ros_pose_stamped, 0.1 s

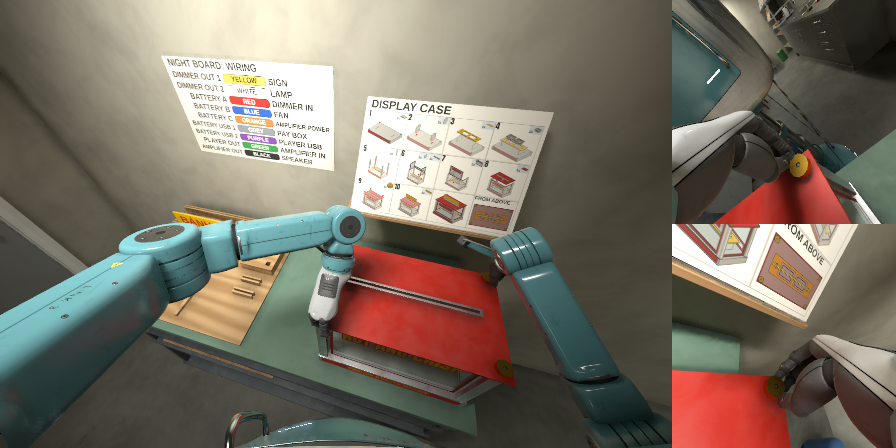R 426 -391 289, 0 0 -100, 60 -80 0, 7, tips 2 35 121, 21 61 125, 4 53 124. L 317 24 292, -1 0 -100, 97 -24 -1, 0, tips 11 -51 119, 21 -53 126, 3 -55 127. Base. Head 0 45. Camera 92 -3 804, 71 0 -70, 0 -100 0
right_pose: {position: {x: 0.4264, y: -0.3906, z: 0.2887}, orientation: {x: 0.949, y: 0.314, z: 0.000, w: 0.002}}
right_gripper: {position: 0.0069}
right_thumb: {thumb_x: 0.0023, thumb_y: 0.0353, thumb_z: 0.1213}
right_index: {index_x: 0.0215, index_y: 0.0611, index_z: 0.1252}
right_middle: {middle_x: 0.0044, middle_y: 0.0533, middle_z: 0.1241}
left_pose: {position: {x: 0.3166, y: 0.0236, z: 0.2925}, orientation: {x: -0.787, y: -0.617, z: 0.005, w: 0.004}}
left_gripper: {position: 0.0000}
left_thumb: {thumb_x: 0.0111, thumb_y: -0.0505, thumb_z: 0.1193}
left_index: {index_x: 0.0212, index_y: -0.0527, index_z: 0.1255}
left_middle: {middle_x: 0.0028, middle_y: -0.0549, middle_z: 0.1267}
base: {forward: 0.0000, left: 0.0000, turn_left: 0.000}
head: {pan: 0.001, tilt: 0.780}

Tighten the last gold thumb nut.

right_pose: {position: {x: 0.4317, y: -0.3834, z: 0.2892}, orientation: {x: 0.949, y: 0.316, z: 0.001, w: 0.001}}
right_gripper: {position: 0.0000}
right_thumb: {thumb_x: 0.0157, thumb_y: 0.0432, thumb_z: 0.1204}
right_index: {index_x: 0.0205, index_y: 0.0523, index_z: 0.1225}
right_middle: {middle_x: 0.0043, middle_y: 0.0508, middle_z: 0.1231}
left_pose: {position: {x: 0.3238, y: 0.0277, z: 0.2915}, orientation: {x: -0.786, y: -0.618, z: 0.000, w: 0.002}}
left_thumb: {thumb_x: 0.0171, thumb_y: -0.0565, thumb_z: 0.1173}
left_index: {index_x: 0.0202, index_y: -0.0387, index_z: 0.1195}
left_middle: {middle_x: 0.0048, middle_y: -0.0449, middle_z: 0.1217}
base: {forward: -0.0001, left: 0.0000, turn_left: 0.000}
head: {pan: 0.003, tilt: 0.779}
